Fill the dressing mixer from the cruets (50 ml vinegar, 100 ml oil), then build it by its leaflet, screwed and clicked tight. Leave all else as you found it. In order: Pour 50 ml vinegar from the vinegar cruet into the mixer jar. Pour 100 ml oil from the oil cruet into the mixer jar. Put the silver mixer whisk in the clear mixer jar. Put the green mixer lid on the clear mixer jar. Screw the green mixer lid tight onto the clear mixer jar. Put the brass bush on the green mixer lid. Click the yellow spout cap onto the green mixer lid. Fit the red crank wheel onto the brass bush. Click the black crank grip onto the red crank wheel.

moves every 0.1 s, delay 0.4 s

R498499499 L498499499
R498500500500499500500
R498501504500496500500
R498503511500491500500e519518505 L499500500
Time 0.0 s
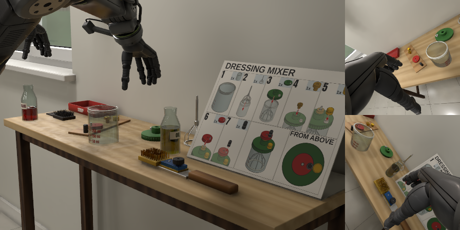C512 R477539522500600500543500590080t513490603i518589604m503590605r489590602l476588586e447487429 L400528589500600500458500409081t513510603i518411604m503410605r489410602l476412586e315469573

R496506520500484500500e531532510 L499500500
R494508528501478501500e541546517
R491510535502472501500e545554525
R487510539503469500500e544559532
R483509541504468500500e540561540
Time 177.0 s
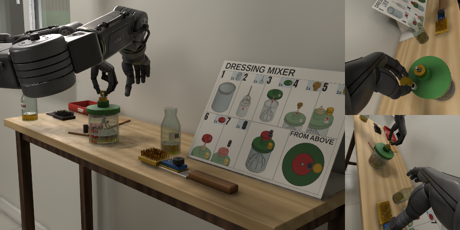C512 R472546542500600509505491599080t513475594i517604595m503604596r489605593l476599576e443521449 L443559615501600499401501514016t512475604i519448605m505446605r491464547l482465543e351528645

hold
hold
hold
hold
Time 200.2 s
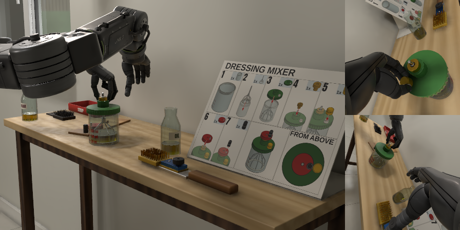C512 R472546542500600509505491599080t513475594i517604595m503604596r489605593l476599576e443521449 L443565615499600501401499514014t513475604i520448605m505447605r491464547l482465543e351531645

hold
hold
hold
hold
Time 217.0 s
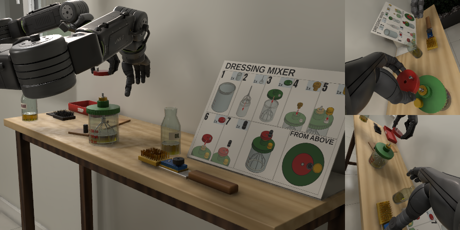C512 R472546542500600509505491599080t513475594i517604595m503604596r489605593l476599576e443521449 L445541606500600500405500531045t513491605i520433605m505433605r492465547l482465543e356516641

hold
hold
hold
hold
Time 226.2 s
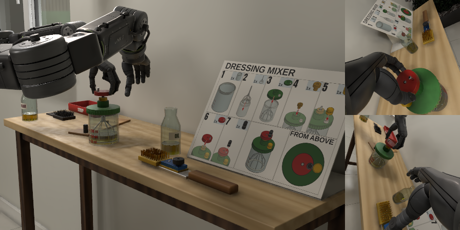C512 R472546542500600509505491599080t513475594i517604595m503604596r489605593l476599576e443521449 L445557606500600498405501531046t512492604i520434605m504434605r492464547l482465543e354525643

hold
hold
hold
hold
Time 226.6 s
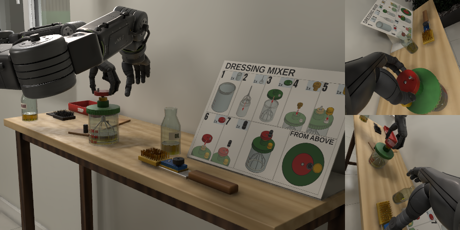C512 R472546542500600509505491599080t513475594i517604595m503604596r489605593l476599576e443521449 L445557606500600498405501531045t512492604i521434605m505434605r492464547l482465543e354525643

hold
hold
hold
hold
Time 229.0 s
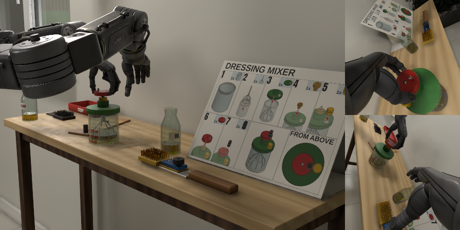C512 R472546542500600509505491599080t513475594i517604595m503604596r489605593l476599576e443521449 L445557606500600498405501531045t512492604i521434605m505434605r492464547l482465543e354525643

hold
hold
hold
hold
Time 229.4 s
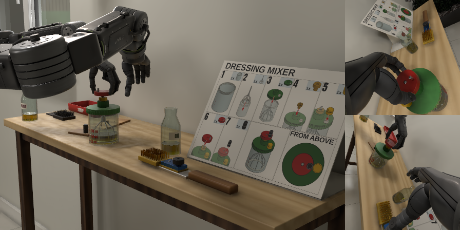C512 R472546542500600509505491599080t513475594i517604595m503604596r489605593l476599576e443521449 L445557606500600498405501531045t512492604i521434605m505434605r492464547l482465543e354525643

L498502500
L498505500t503473495i498514498m500513496e501500500
Lt501491499i499505499m500505499
Lt500501500i500499500m500499500
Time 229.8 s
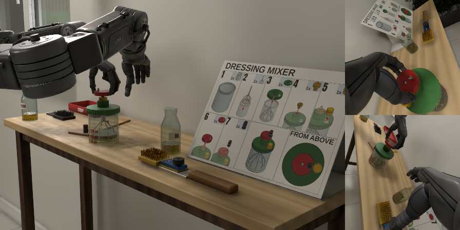C512 R472546542500600509505491599080t513475594i517604595m503604596r489605593l476599576e443521449 L445557606500600498405501531045t512492604i521434605m505434605r492464547l482465543e354525643

Lt499501500
Lt500501500i500498500m500498500
Lt500501500i500497500m500498500
Lt500504500i500494500m500494500r500501501l500500501
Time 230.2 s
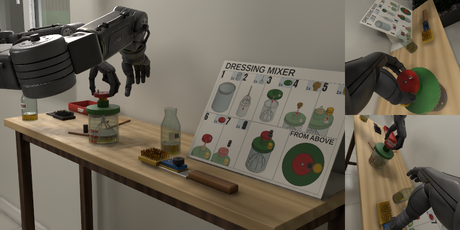C512 R472546542500600509505491599080t513475594i517604595m503604596r489605593l476599576e443521449 L445559606500600498405501531047t513493604i520433605m505433605r492464547l482465543e354525643

Lt500507500i500492500m500491500r500501504l501502502
Lt500504500r500501503l500501504
Lt500501500r500501505l500501503
Lm501499500r500501504
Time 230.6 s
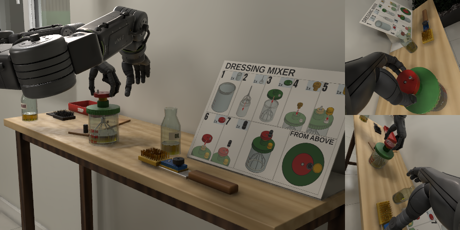C512 R472546542500600509505491599080t513475594i517604595m503604596r489605593l476599576e443521449 L445559606500600498405501531052t512495604i520430605m505431605r492464547l482465543e354525643

Lt500499500r500501504l500500501
Lt500499500l500500501
Ll500500501
Ll500500501
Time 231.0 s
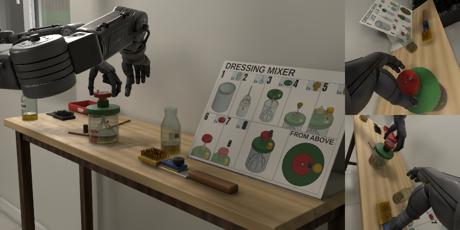C512 R472546542500600509505491599080t513475594i517604595m503604596r489605593l476599576e443521449 L445559606500600498405501531064t512500604i520423605m505423605r492466552l482467547e354525643

Ll501500502
hold
hold
Ll500500501
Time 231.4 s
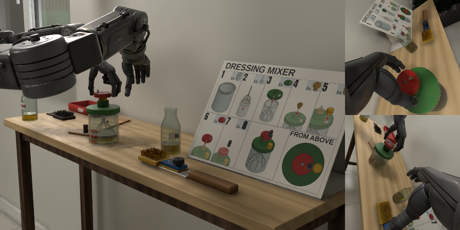C512 R472546542500600509505491599080t513475594i517604595m503604596r489605593l476599576e443521449 L445559606500600498405501531063t512499604i520423605m506423605r492466555l482467548e354525643

hold
L498492500
L498482500500499500500t500496500i499503500m500502500
L495471503500498500500t500491500i499509500m500508500
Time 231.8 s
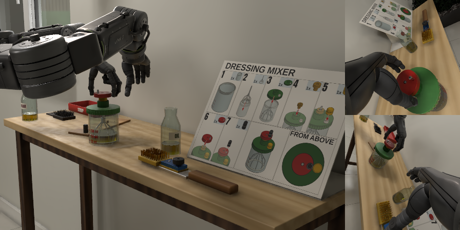C512 R472546542500600509505491599080t513475594i517604595m503604596r489605593l476599576e443521449 L445559606500600498405501531063t512499604i520423605m506423605r492466555l482467550e354525643

L491466508500496500500t500487500i500513500m500512500
L481473521500491500500t500487500i500513500m500512500
L471486534501486500500t500496500i500501500m500505500e469490516
L464498543501482500500t501493500i500503500m500503500l500500499e458495520
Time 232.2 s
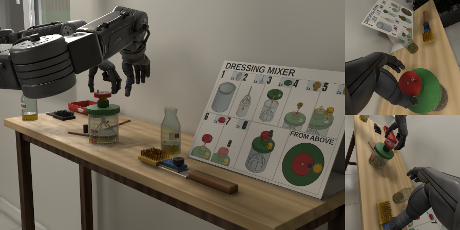C512 R472546542500600509505491599080t513475594i517604595m503604596r489605593l476599576e443521449 L445555606500600498405501530060t512497604i520425605m506424605r492466555l482467550e354524643

L462507545501480501500t500501500l500501500
L466521540500482501500t500497500i500505500m500505500
L473536532500486501500t500494499m500504499l501500500
L483549520501492501500t501481496i499508499m499509498r500499498l500499498
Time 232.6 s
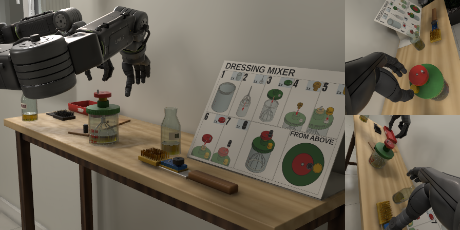C512 R472546542500600509505491599080t513475594i517604595m503604596r489605593l476599576e443521449 L436547616501600499401501516037t513485604i520435605m506436605r492466555l482467550e344519648

L491556510501496501500t500499500i500501500m500501500r500500501l500499500
L496556503t500493499i500505499m500504500r499500500l500500499
L497553500t499508502i501497500m500497501r500500501l500500501e499523499
L498542499m500498501e499517499
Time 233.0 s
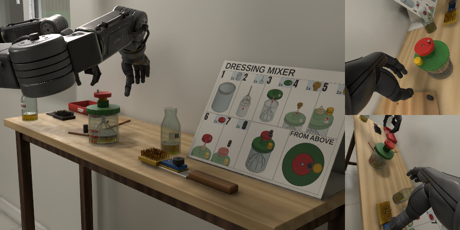C512 R472546542500600509505491599080t513475594i517604595m503604596r489605593l476599576e443521449 L427558628500600500400500497023t513477603i520441605m505441604r492466555l482467549e332524652

L498531499i500496501
L499517500
L499508500
hold
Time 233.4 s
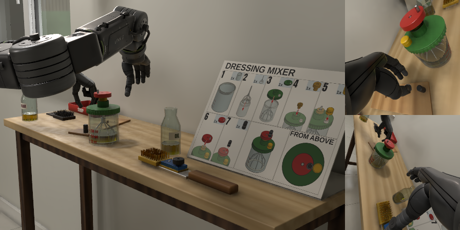C512 R472546542500600509505491599080t513475594i517604595m503604596r489605593l476599576e443521449 L426577629499600500400499496023t512478604i520442605m505442605r492466555l482467549e331532652

hold
hold
hold
hold
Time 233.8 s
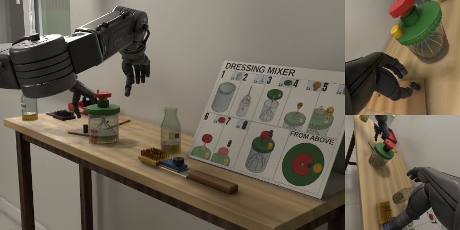C512 R472546542500600509505491599080t513475594i517604595m503604596r489605593l476599576e443521449 L426581629500600500400500496027t512480604i520440605m505441605r492466555l482467550e331534652

hold
hold
hold
hold
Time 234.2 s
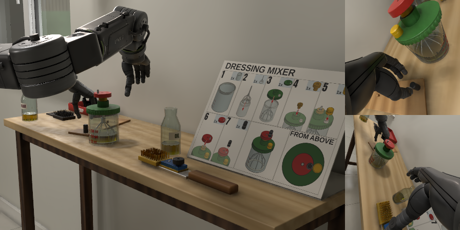C512 R472546542500600509505491599080t513475594i517604595m503604596r489605593l476599576e443521449 L426581629500600500400500496027t512480604i520440605m505441605r492466555l482467550e331534652

hold
hold
hold
hold
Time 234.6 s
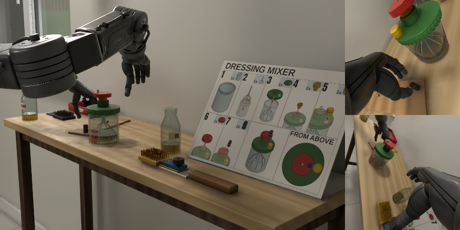C512 R472546542500600509505491599080t513475594i517604595m503604596r489605593l476599576e443521449 L426581629500600500400500496027t512480604i520440605m505441605r492466555l482467550e331534652

hold
hold
hold
hold
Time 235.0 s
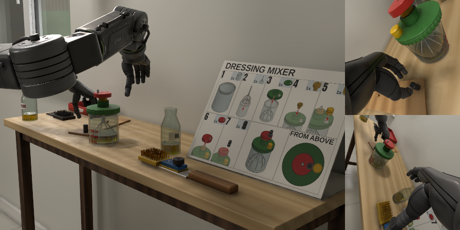C512 R472546542500600509505491599080t513475594i517604595m503604596r489605593l476599576e443521449 L426581629500600500400500496027t512480604i520440605m505441605r492466555l482467550e331534652

L499509500
L499519500499500499500
L499523501
L499520501
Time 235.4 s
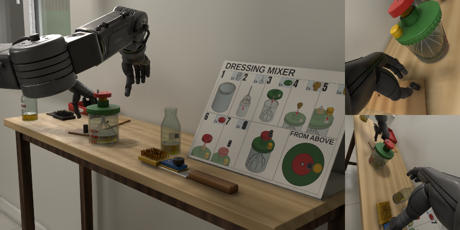C512 R472546542500600509505491599080t513475594i517604595m503604596r489605593l476599576e443521449 L426581629500600500400500496027t512480604i520440605m505441605r492466555l482467550e331534652

L498513500
hold
hold
Lt501497500i500503500m500503500
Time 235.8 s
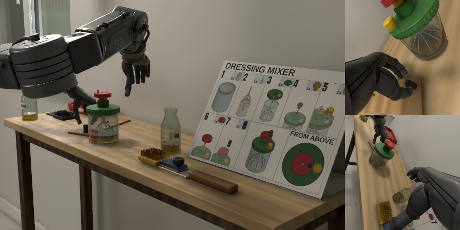C512 R472546542500600509505491599080t513475594i517604595m503604596r489605593l476599576e443521449 L426587629500600499400500496027t512480604i520440605m505441605r492466555l482467550e331537651

Lt501495500i500505500m500505500
Lt500495500i500506500m500505500
Lt500495500i500506500m500505500
Lt500496500i500506500m500505500
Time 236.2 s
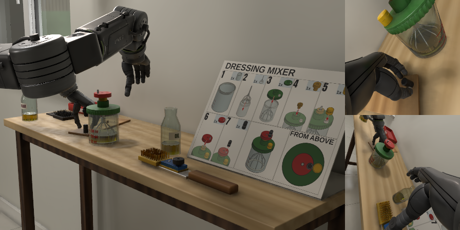C512 R472546542500600509505491599080t513475594i517604595m503604596r489605593l476599576e443521449 L426590629500600499400500496027t512480604i520440605m505441605r492466555l482467550e331539651

Lt500496500i500506500m500505500
Lt500496500i500506500m500506500
Lt500501500i500506500m500500499
Lt500494498i499503499m500503498
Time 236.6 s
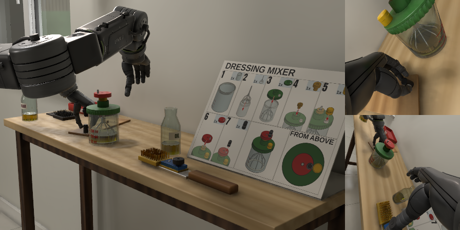C512 R472546542500600509505491599080t513475594i517604595m503604596r489605593l476599576e443521449 L426590629500600499400500496015t513475604i520447606m505447605r492466555l482467550e331539651

Lt501487496i499504498m500505497r500500498l500500498
Lt502484495i499504497m500506498
Lt502489496i499504498m500505498r500500497l501500498
Lt501490497l501499498
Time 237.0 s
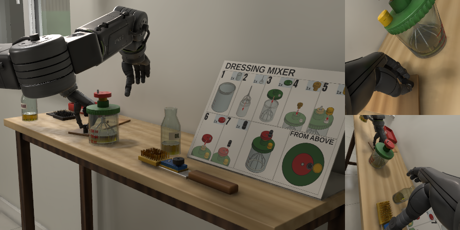C512 R472546542500600509505491599080t513475594i517604595m503604596r489605593l476599576e443521449 L426590629500600499400500496011t512475605i520452606m505450605r492466555l482467550e331539651

Lr500500498
Lr500500498l500500498
hold
Lr499500498l500500498
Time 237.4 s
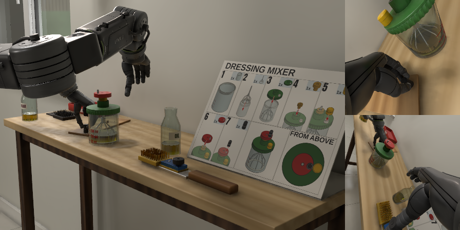C512 R472546542500600509505491599080t513475594i517604595m503604596r489605593l476599576e443521449 L426590629500600499400500496009t513472604i520451605m506450605r492466552l482467547e331539651

hold
Lr500500498l500500498
hold
hold
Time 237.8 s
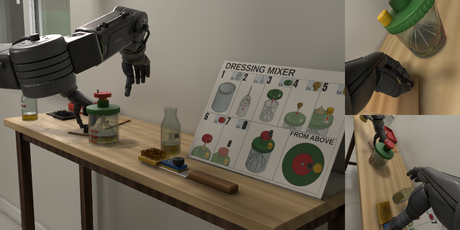C512 R472546542500600509505491599080t513475594i517604595m503604596r489605593l476599576e443521449 L426590629500600499400500496009t513472604i520451605m506450605r492466551l482466545e331539651

Lr500499499l500499499
hold
hold
hold
